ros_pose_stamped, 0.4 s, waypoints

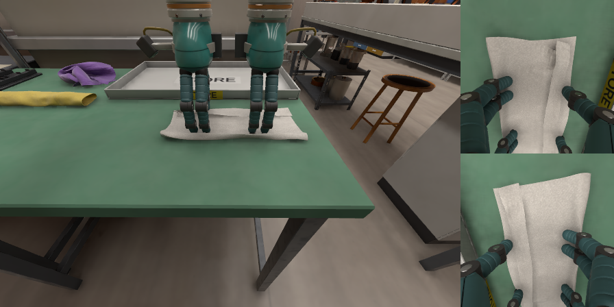R 488 -53 17, 0 0 -100, -100 1 0, 71, tips 0 -45 146, 12 44 146, -12 44 147. L 486 54 18, -1 0 -100, 100 -2 -1, 71, tips 0 45 146, 12 -43 147, -12 -43 147. Base. Head 0 43. Camera 191 0 184, 73 0 -68, 0 -100 0
right_pose: {position: {x: 0.4884, y: -0.0533, z: 0.0172}, orientation: {x: 0.702, y: -0.712, z: -0.002, w: 0.000}}
right_gripper: {position: 0.0713}
right_thumb: {thumb_x: 0.0000, thumb_y: -0.0446, thumb_z: 0.1455}
right_index: {index_x: 0.0115, index_y: 0.0439, index_z: 0.1465}
right_middle: {middle_x: -0.0115, middle_y: 0.0436, middle_z: 0.1465}
left_pose: {position: {x: 0.4864, y: 0.0543, z: 0.0176}, orientation: {x: -0.715, y: -0.699, z: 0.004, w: 0.003}}
left_gripper: {position: 0.0710}
left_thumb: {thumb_x: 0.0000, thumb_y: 0.0448, thumb_z: 0.1456}
left_index: {index_x: 0.0115, index_y: -0.0432, index_z: 0.1469}
left_middle: {middle_x: -0.0115, middle_y: -0.0433, middle_z: 0.1470}
base: {forward: 0.0000, left: 0.0000, turn_left: 0.000}
head: {pan: -0.001, tilt: 0.748}

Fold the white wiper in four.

right_pose: {position: {x: 0.4883, y: -0.0532, z: 0.0151}, orientation: {x: 0.702, y: -0.712, z: -0.001, w: 0.000}}
right_gripper: {position: 0.0717}
right_thumb: {thumb_x: 0.0000, thumb_y: -0.0447, thumb_z: 0.1453}
right_index: {index_x: 0.0115, index_y: 0.0440, index_z: 0.1465}
right_middle: {middle_x: -0.0115, middle_y: 0.0446, middle_z: 0.1465}
left_pose: {position: {x: 0.4864, y: 0.0544, z: 0.0153}, orientation: {x: -0.715, y: -0.699, z: 0.004, w: 0.004}}
left_gripper: {position: 0.0723}
left_thumb: {thumb_x: 0.0000, thumb_y: 0.0447, thumb_z: 0.1454}
left_index: {index_x: 0.0115, index_y: -0.0446, index_z: 0.1458}
left_middle: {middle_x: -0.0115, middle_y: -0.0445, middle_z: 0.1459}
base: {forward: 0.0000, left: 0.0001, turn_left: 0.000}
